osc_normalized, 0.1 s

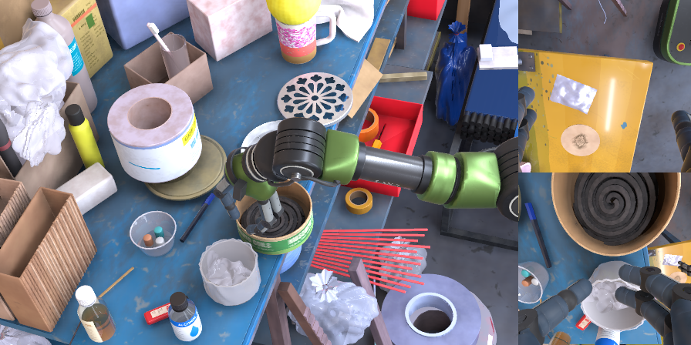R 873 -16 1380, 19 5 -98, -97 17 -18, 23, tips 0 -21 145, 12 22 146, -12 17 145. L 600 222 944, 0 0 -100, -100 0 0, 126, tips 0 75 145, 12 -74 147, -12 -74 147. Camera 440 752 2527, 30 -58 -76, -94 -34 -11

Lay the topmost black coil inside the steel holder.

[-0.032, -0.119, -0.008, -0.012, 0.064, -0.036, 0.61, 0.000, -0.004, 0.008, 0.000, -0.004, 0.008, 0.000, 0.034, 0.008, 0.000, -0.003, 0.000, 0.000, 0.000, 0.000, -1.00, 0.000, 0.000, 0.000, 0.000, 0.000, 0.000, 0.000, 0.000, 0.000]
